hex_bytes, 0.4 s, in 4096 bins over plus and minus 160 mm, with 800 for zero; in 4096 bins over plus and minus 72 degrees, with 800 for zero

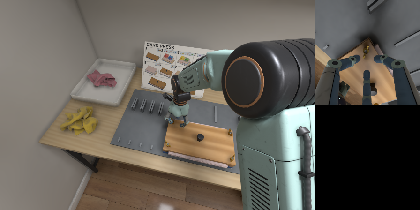R 98 632 393, 1 100 -2, 97 0 24, 41, tips 0 -28 147, 22 13 146, -28 14 147. Base. Camera 738, 0 79 61, 100 0 0

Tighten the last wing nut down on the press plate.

410AE47617E2808364BA680080080080080080080C7FC7FE800800800
